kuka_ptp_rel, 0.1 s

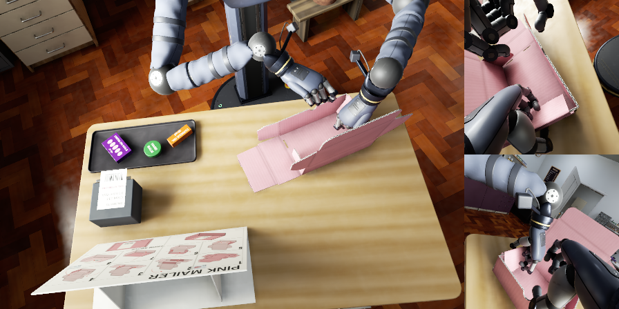R joints 46 28 -58 121 24 -63 43, 503 35 121, 25 31 -92, 77 51 38, 31, tips 16 14 109, 16 78 108, 6 43 74, -10 40 66, -22 39 60. L joints 60 28 -60 82 71 -87 -34, 554 132 30, -7 36 -93, -17 91 37, 18, tips 16 -22 109, 18 -65 102, 7 -45 63, -10 -43 56, -22 -42 51. Torso joints 706. Camera 1003 -280 943, -45 4 -89, 28 95 -10

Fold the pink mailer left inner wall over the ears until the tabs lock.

R: PTP_REL {A1 -1.91, A2 -1.99, A3 -0.24, A4 -0.04, A5 -4.62, A6 -1.16, A7 2.74}
R: GRIP(27.2)
R: SET_thumb({thumb_x 0.0, thumb_y 3.6, thumb_z -0.7})
R: SET_index({index_x 0.2, index_y -3.0, index_z 0.7})
R: SET_middle({middle_x 0.0, middle_y 0.0, middle_z -1.0})
R: SET_little({little_x 0.4, little_y 0.5, little_z -1.0})
L: PTP_REL {A1 0.01, A2 -0.02, A3 0.00, A4 -0.05, A5 0.00, A6 0.00, A7 -0.02}
L: GRIP(3.0)
L: SET_thumb({thumb_x -0.1, thumb_y 2.1, thumb_z 0.4})
L: SET_index({index_x -0.5, index_y -2.1, index_z 0.5})
